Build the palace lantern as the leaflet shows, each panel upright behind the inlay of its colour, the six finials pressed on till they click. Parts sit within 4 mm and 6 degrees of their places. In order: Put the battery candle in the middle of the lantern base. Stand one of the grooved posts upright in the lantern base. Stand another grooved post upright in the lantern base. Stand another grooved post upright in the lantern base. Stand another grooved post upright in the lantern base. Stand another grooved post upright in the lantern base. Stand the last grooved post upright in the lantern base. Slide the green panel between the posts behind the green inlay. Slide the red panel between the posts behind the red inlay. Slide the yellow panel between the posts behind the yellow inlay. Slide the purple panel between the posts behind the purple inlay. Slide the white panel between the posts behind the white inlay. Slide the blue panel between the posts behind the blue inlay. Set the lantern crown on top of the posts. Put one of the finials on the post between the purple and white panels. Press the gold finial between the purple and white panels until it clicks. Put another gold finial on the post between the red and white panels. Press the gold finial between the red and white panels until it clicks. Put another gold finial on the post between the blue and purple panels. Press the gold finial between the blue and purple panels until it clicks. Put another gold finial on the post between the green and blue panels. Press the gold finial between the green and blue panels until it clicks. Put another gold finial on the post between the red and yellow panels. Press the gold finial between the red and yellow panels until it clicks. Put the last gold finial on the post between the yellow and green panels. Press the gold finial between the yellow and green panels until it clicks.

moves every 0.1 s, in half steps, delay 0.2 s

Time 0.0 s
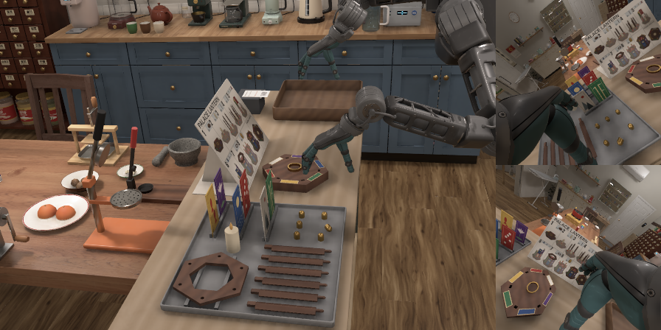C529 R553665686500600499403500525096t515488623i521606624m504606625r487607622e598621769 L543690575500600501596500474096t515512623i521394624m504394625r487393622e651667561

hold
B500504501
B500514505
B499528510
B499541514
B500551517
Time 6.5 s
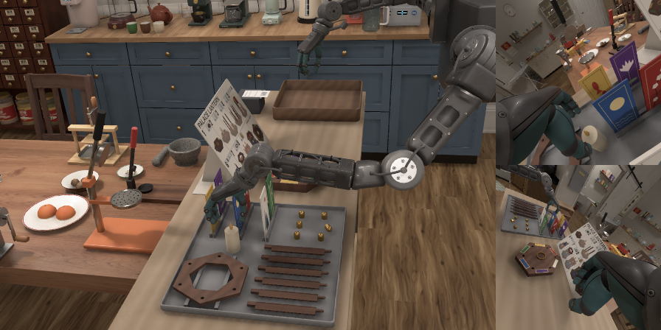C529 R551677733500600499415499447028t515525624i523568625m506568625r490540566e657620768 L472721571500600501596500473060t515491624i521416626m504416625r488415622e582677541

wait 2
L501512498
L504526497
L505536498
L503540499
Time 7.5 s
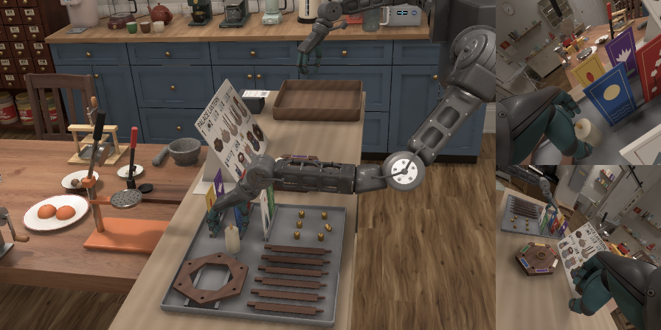C529 R551677733500600499415499447028t515525624i523568625m506568625r490540566e657620768 L473730571500600501596500473060t515491624i521416626m504416625r488415622e584678542

L500506500
L500502500i500505500m500505500r500505500
Lt500496500i500505500m500505500r500505500
Lt500496500i500505500m500505500r500505500
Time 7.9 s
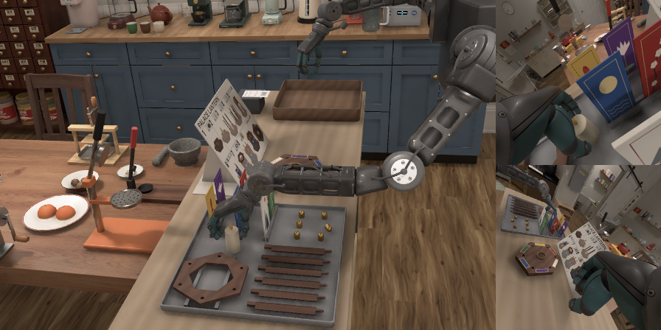C529 R551677733500600499415499447028t515525624i523568625m506568625r490540566e657620768 L473734571500600501596500473055t515488624i521418626m504418625r488418622e584679543

Lt500496500i500506500m500505500r500505500
Lt500496500i500506500m500505500r500505500
Lt500496500i500506500m500505500r500505500
Lt500496500i500506500m500505500r500505500
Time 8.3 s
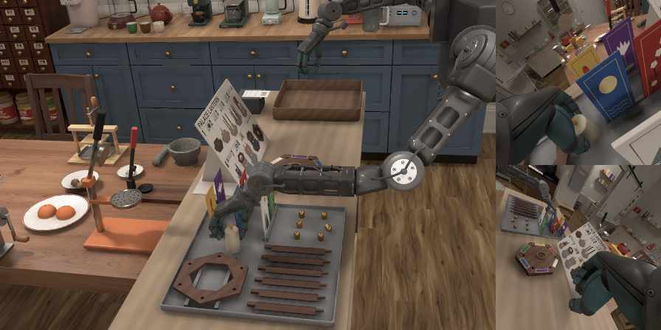C529 R551677733500600499415499447028t515525624i523568625m506568625r490540566e657620768 L473734571500600501596500473042t515482624i521425626m504425625r488424622e584679543

Lt500501500i500501500m500505500r500505500
Lm500505500r500505500
Lt500495499i500505499m500501499r500506500
Lt501486498i500509498m500501499
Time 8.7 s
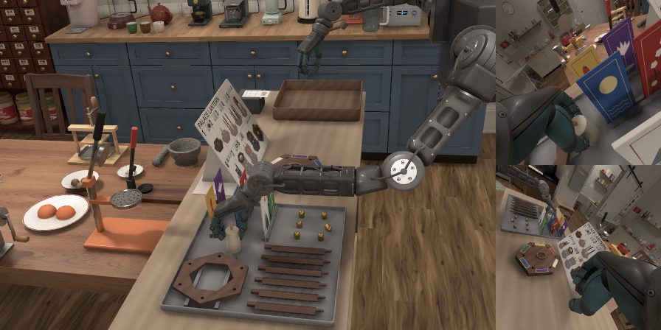C529 R551677733500600499415499447028t515525624i523568625m506568625r490540566e657620768 L473734571500600501596500473036t515481625i521429626m504431626r488431622e584679543

Lt501485498m500501499
Lt501485497i499509498m500503499
Lt501485497i499510498m500504499
hold
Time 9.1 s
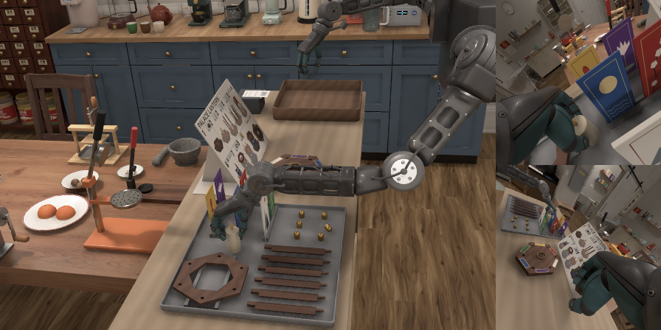C529 R551677733500600499415499447028t515525624i523568625m506568625r490540566e657620768 L473734571500600501596500473034t515480624i521431626m504431625r488437622e584679543

hold
L500468500499498497500
L501434498499496493500
L501406498498490486500i500511497
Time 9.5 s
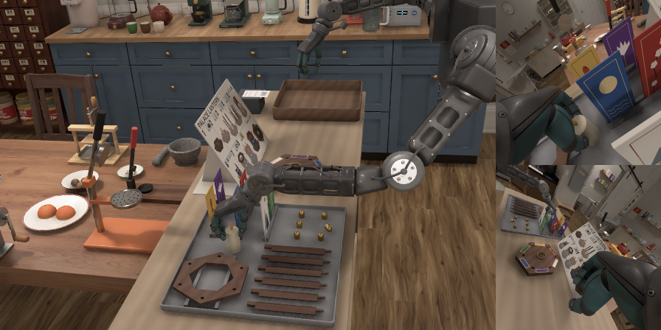C529 R551677733500600499415499447028t515525624i523568625m506568625r490540566e657620768 L473734571500600501596500473033t515479624i521430626m504431625r488437622e584679543

L507396499496482476500t502484497i500512497
L515388509494476471500t502482496i500513497m500505498
L526388521490474469500t502480495i499514496m500506498
L536394537487472472500
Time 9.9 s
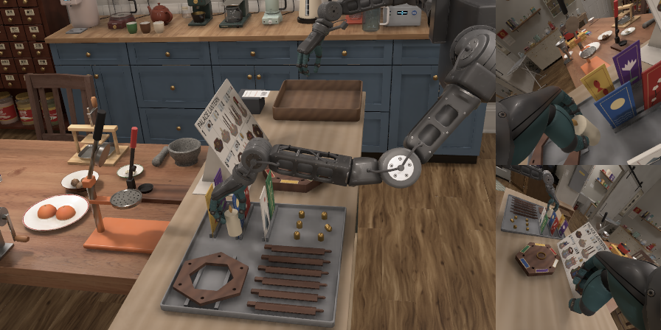C529 R551677733500600499415499447028t515525624i523568625m506568625r490540566e657620768 L474720570508600500597492479033t515479624i521430626m504431625r488437622e580674542

L544404552487472476500
L553414567486476482500m501505498
L558426574484478488500
L559442576486480491500
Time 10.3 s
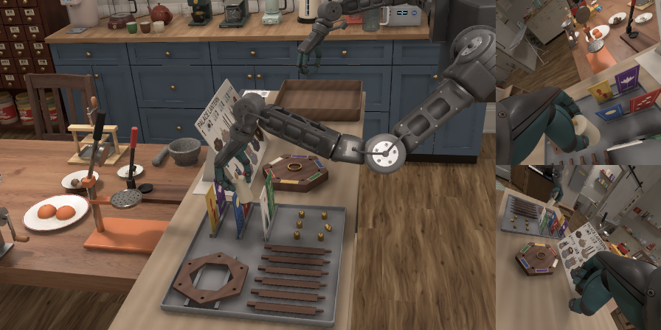C529 R551677733500600499415499447028t515525624i523568625m506568625r490540566e657620768 L483694577530595496595470503033t515479624i521430626m504432625r488437622e571667547

L557452577489484495500e486486531
L550460576489488499500e473454487
L547470570490490502500e464426459
L546478563491490500500e463418465
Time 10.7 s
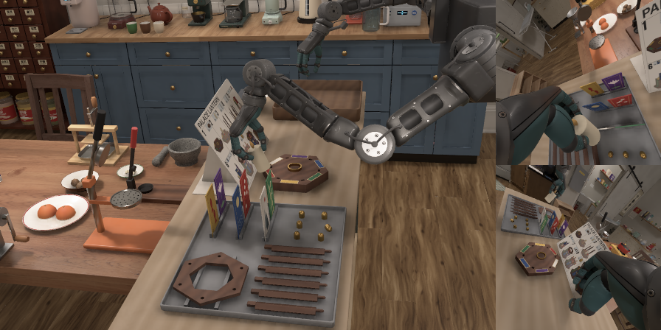C529 R551677733500600499415499447028t515525624i523568625m506568625r490540566e657620768 L494681591536593492592466518033t515479624i521430626m504432625r488437622e568665555

L552484577493490501500e467422491
L561486592494490504500e467422513
L564492600494490508500e473434534
L563500602496492509500e478448552
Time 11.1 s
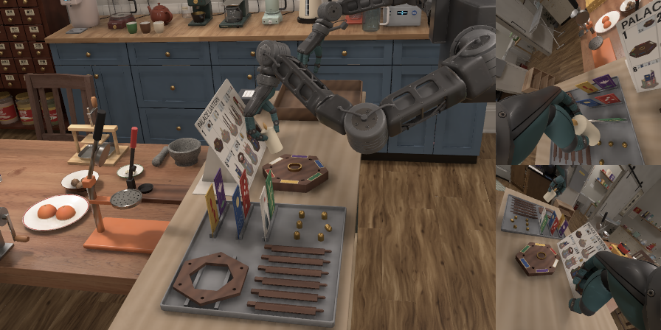C529 R551677732500600499415499447028t515525624i523568625m506568625r490540566e657620768 L506675608535593487591470529033t515479624i521430626m504432625r488437622e561649549

L561512606499496511500e483454560
L557520606501498512500e487452567
R500500500 L552532601502498514500e490448573
L547544599504500515500e496446575
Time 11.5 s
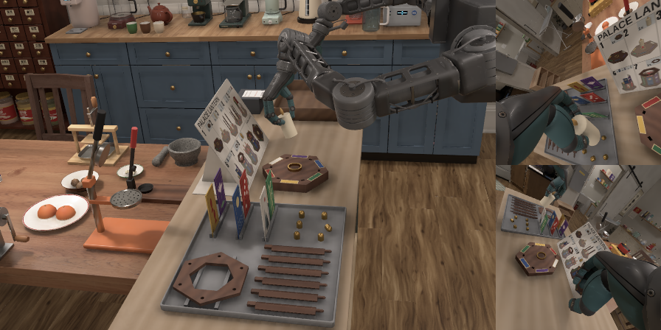C529 R551677733500600499415499447028t515525624i523568625m506568625r490540566e657620768 L520675630529595485591478535033t515479624i521430626m504432625r488437622e556636559

L537558592507504514500e503464570
L527568583508506515500e510502564
L517582572511506514500e514534555
L508594563513508515500e519566544
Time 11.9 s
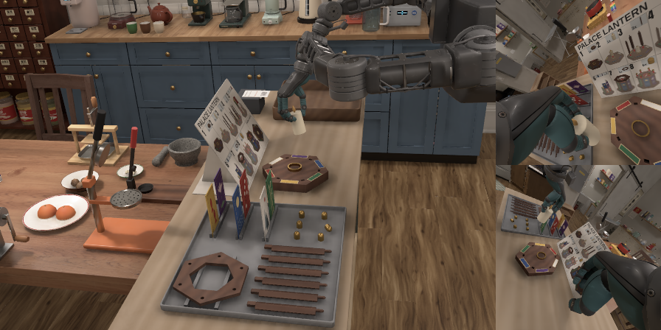C529 R551677733500600499415499447028t515525624i523568625m506568625r490540566e657620768 L529685651518597487593487534033t515479624i521430626m504432625r488437622e555626575

L495600548513508515500e526594525
L488602536513508515500e532606513
L487594523510506511500e535596505
L490580511507504508500e534580503
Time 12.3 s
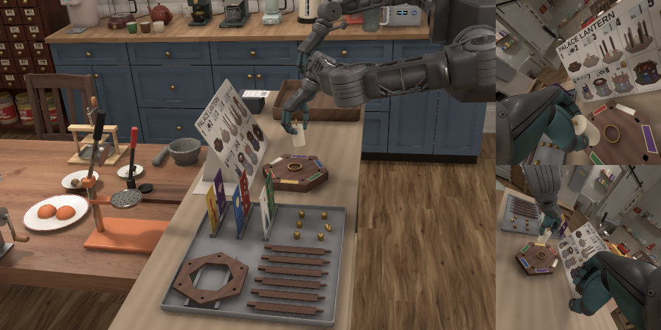C529 R551677733500600499415500447028t515525624i523568625m506568625r490540566e657619768 L531704665507600494596495528033t515479624i521430626m504432625r488437622e559639585

L494556504e524552500
L496534500501502503500
L496514498
L499506497
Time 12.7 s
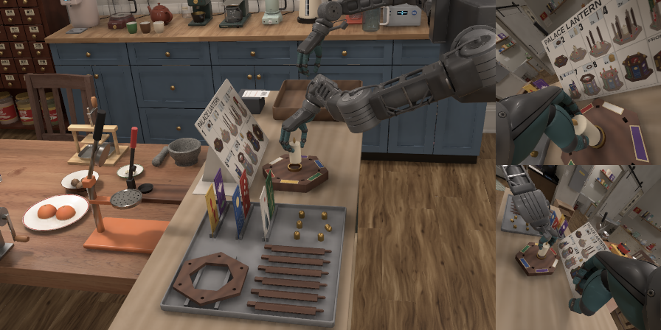C529 R551677733500600499415499447028t515525624i523568625m506568625r490540566e657620768 L529721669502600500597499525033t515479624i521430626m504432625r488437622e566655586

hold
hold
hold
L498506499501498503500
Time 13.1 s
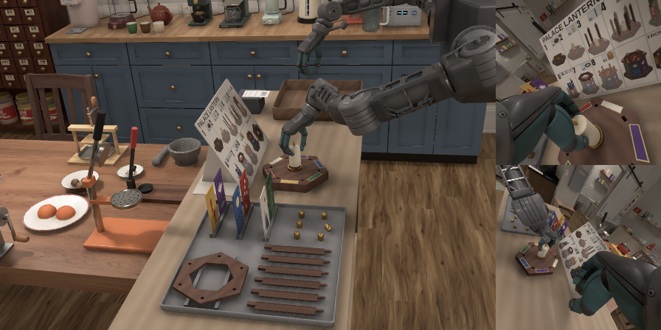C529 R551677733500600499415499447028t515525624i523568625m506568625r490540566e657620768 L529723669501600500597499524033t515479624i521430626m504432625r488437622e567657586

L498510499503498504500
L501512498
L501512498
L500512500
L500510500e509512500
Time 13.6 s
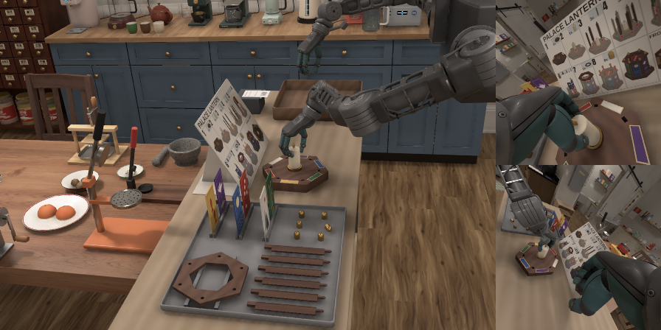C529 R551677733500600499415499447028t515525624i523568625m506568625r490540566e657620768 L528725669499600501597500525033t515479624i521430626m504432625r488437622e567658586

L500508500e512516499
Le509514500
L500502500
hold
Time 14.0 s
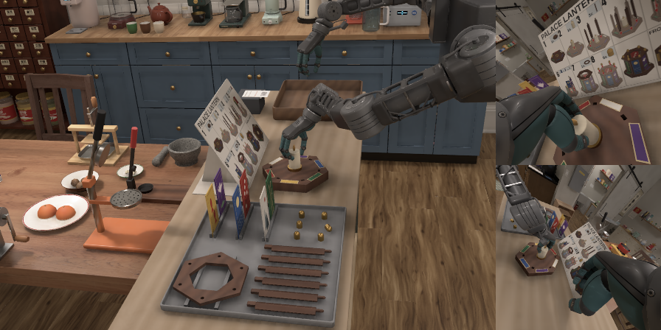C529 R551677733500600499415499447028t515525624i523568625m506568625r490540566e657619768 L528727669499600501597500525033t515479624i521430626m504432625r488437622e569660586

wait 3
Lt502490498i500507498m500502499
Lt500501500i500501500m500501500
Lt500502500i500498500m500498500r500498500
L500502500t500504500i500496500m500496500r500495500
Lt500509500i500488500m500488500r500486500
Lt500509500m500489500
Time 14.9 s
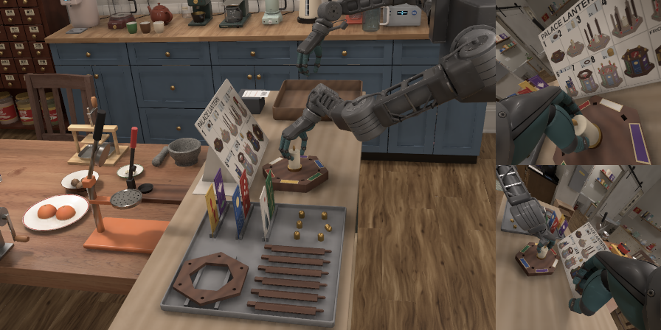C529 R551677733500600499415499447028t515525624i523568625m506568625r490540566e657619768 L528727669499600501597500525036t515481624i521429626m504431625r488436622e569661586

Lt500504500i500494500r500488500
Lr500493500
hold
hold
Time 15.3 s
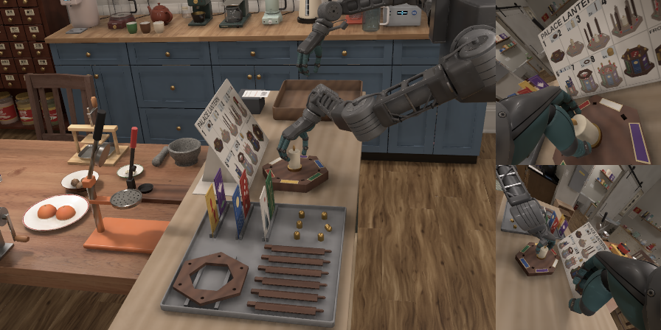C529 R551677733500600499415499447028t515525624i523568625m506568625r490540566e657619768 L528728669499600501597500525055t515489624i521418626m504419625r488421622e569661586

L500484500
L500458500
L500442500
L500444500
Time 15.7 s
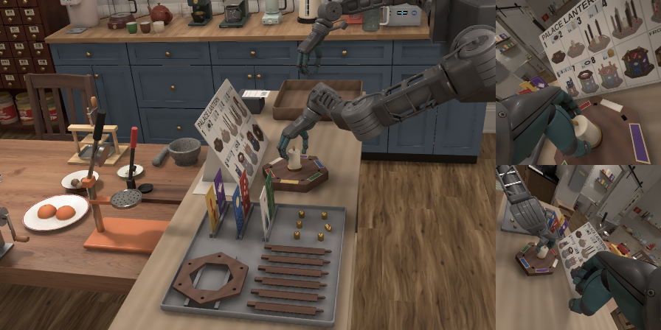C529 R551677733500600499415499447028t515525624i523568625m506568625r490540566e657619768 L528725669499600501597500525055t515488624i521418626m504419625r488418622e569661586

L500454500
L500468500
L500484500
L500494500
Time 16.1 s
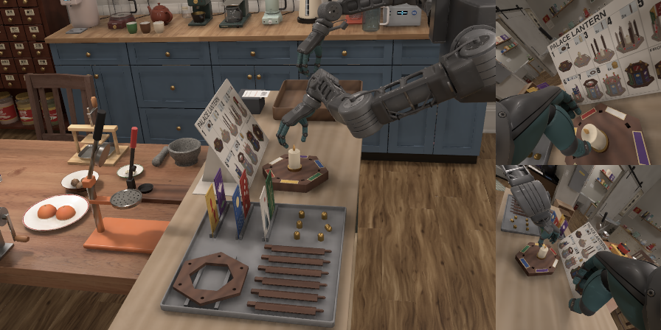C529 R551677733500600499415499447028t515525624i523568625m506568625r490540566e657619768 L528714669499600501597501525055t515488624i521418626m504419625r488418622e566657584

hold
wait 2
Li499499500m500501500
Lt500505501i498493501m500510497r500506498
Lt500514501i496484500m501529480r500524489
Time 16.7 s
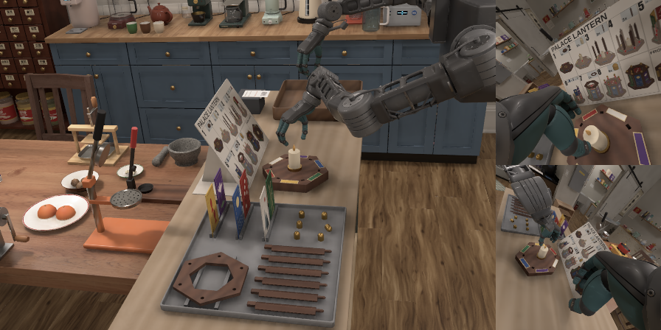C529 R551677733500600499415499447028t515525624i523568625m506568625r490540566e657619768 L528713669499600501597500525055t515488624i521418626m504419625r488418622e566656584

Lt500520499i495480498m502534462r502540465
Lt500518498i496484497m501523457r503533451
Lm501509472
hold
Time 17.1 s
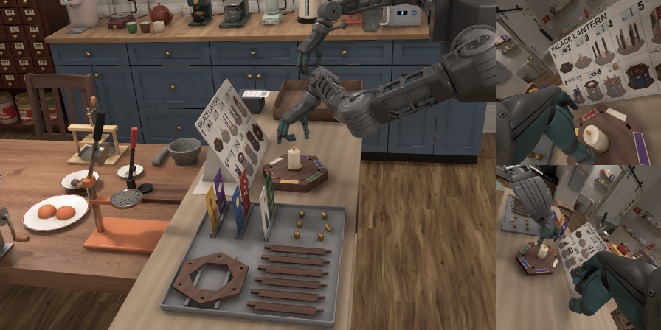C529 R551677733500600499415499447028t515525624i523568625m506568625r490540566e657619768 L528713669499600501597500525064t515505625i517400625m505452595r489453597e566656584

Lm500501496r500500494
Lr500499496
hold
hold
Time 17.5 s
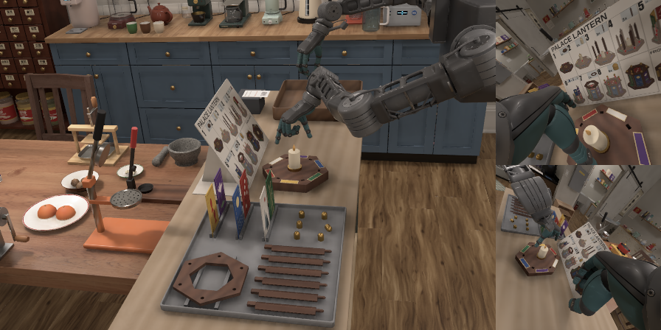C529 R551677733500600499415499447028t515525624i523568625m506568625r490540566e657619768 L528713669499600501597500525071t515512623i515394624m506457575r490461568e566656584

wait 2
L497498496499504497500t501499500i500502501
L483486483491524481500t501489502i500517502
L468474465484546464500t500485501e472462465
L461464446484560459500t500486501i500513500
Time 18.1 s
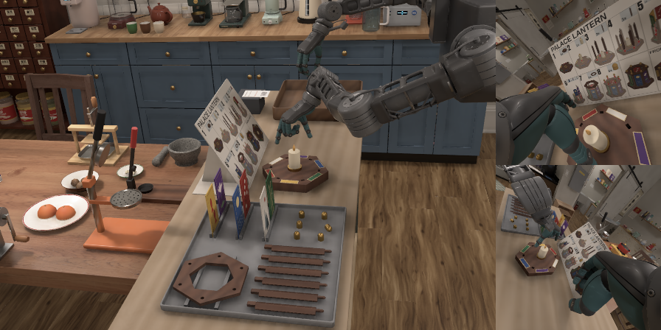C529 R551677733500600499415499447028t515525624i523568625m506568625r490540566e657619768 L528713669500600501597500524071t515512623i515395624m506457575r490460566e566656583

L466462431490566460500t500489500i500509500
L471462411499568464500t500488500i500511500
L472460394505568469500t500487500i500511500
L477462383511568476500t500489500i500511500
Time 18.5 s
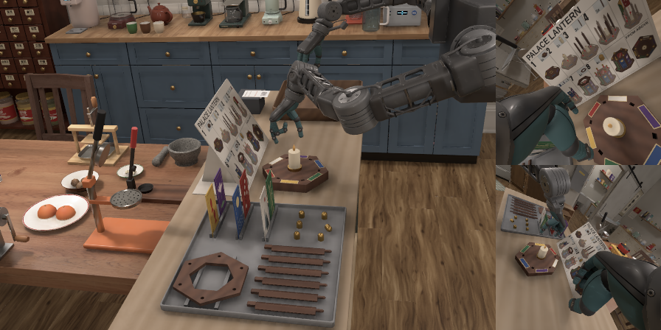C529 R551677733500600499415499447028t515525624i523568625m506568625r490540566e657620768 L522706657525596485595473485045t515495625i515414626m506457575r490460566e560649573

L482466377517566482500t500491500i500513500e514490376
L486474374522562490500t500491500i500511500e525492375
L486478374526558497500t500490500e535496382
L488486373525554503500t500497499i500505499m500500499r500500499
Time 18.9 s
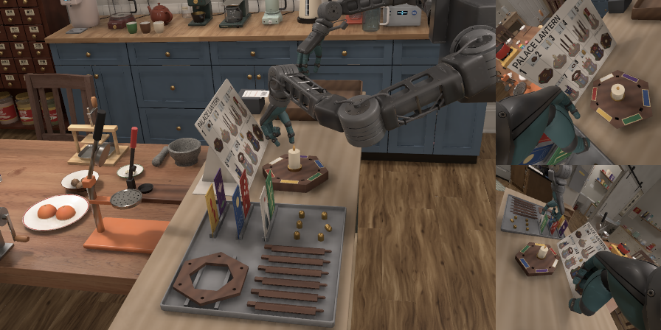C529 R551677733500600499415499447028t515525624i523568625m506568625r490540566e657620768 L517698633532592477570461440024t515481625i515428626m506457575r490460566e560646548

L488492373527550508500t500496499i500506499m500500497r500500497
L488502373526548514500t500498500i499500500m500499500r499500500
L488512375527546522500m500500501r500500501
L486528379527544528500
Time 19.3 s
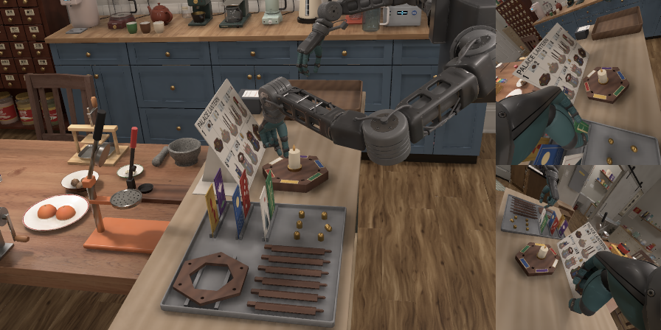C529 R551677733500600499415499447028t515525624i523568625m506568625r490540566e657620768 L514694606522596485539477411012t515474624i516437625m506457573r490460565e570646523

L484542382524540533500i500499500
L484562398518536537500e556508456
L480580416514532542500
L478598439508528544500
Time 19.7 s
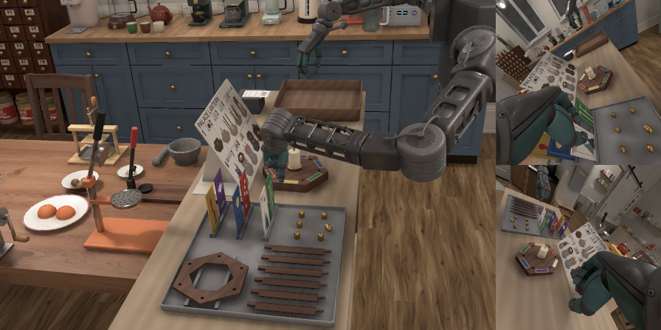C529 R551677733500600499415499447028t515525624i523568625m506568625r490540566e657620768 L510700580499600502510502401010t515472625i515436626m506457574r490460566e585648507

L477610460502526543500
L476614485497522540500
L476610500495516535500
L482584505494510526500e498536528
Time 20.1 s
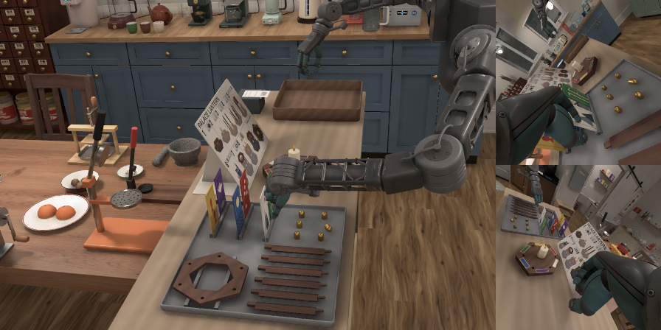C529 R551677733500600499415499447028t515525624i523568625m506568625r490540566e657619768 L505717567474596512489509401010t515472625i515435625m506457574r490460566e592654504

L491554505494506517500
L495526502496504509500
L499510502
L497502501
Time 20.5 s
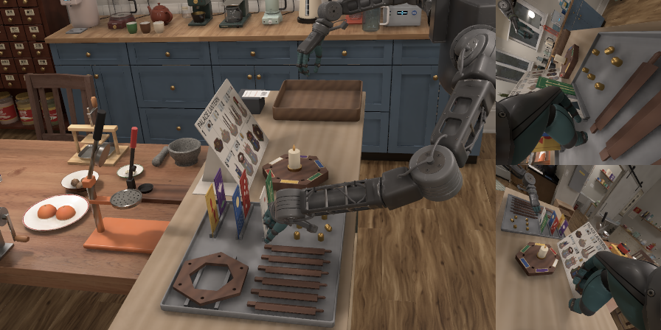C529 R551677733500600499415499447028t515525624i523568625m506568625r490540566e657619768 L500737567454588513478503403010t515472625i515435626m506457574r490460566e592663510

hold
hold
hold
hold
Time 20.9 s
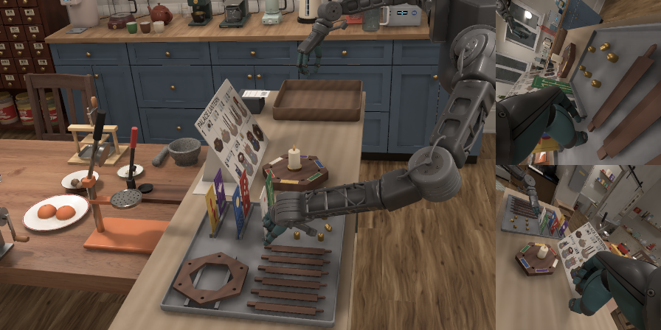C529 R551677733500600499415499447028t515525624i523568625m506568625r490540566e657619768 L499739567452587513476501403010t515472625i515435626m506457574r490460566e592664511

L502512501
L504526502
L504530502
L500526500
L498520499
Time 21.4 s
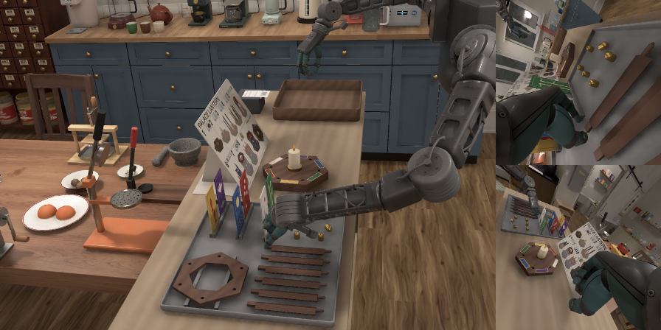C529 R551677733500600499415499447028t515525624i523568625m506568625r490540566e657619768 L500742567452587513476501403010t515472625i515435626m506457574r490460566e592665512

L500514500t500494500i501505500
hold
Lt499494500i500506500
Lt500495500i500506500
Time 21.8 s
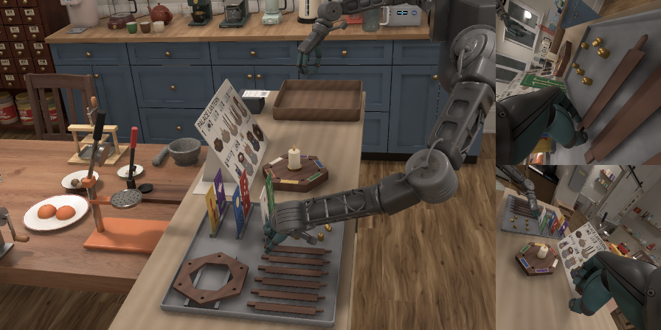C529 R551677733500600499415499447028t515525624i523568625m506568625r490540566e657619768 L500746567452587513476501403009t515470625i516436626m506457574r490460566e592667514

Lt500495500i500506500
Lt501497499i501504499
Lt501494498i501505498m500500497r500500497
L500502500t501495498
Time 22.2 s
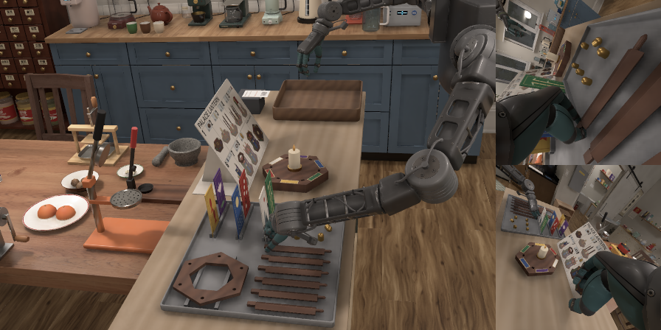C529 R551677733500600499415499447028t515525624i523568625m506568625r490540566e657619768 L500746567452587513476501403001t515465625i516441626m506457574r490460566e592667514

Lm500500497r500500497
Lm500500497r500499498
Lr500499498
hold
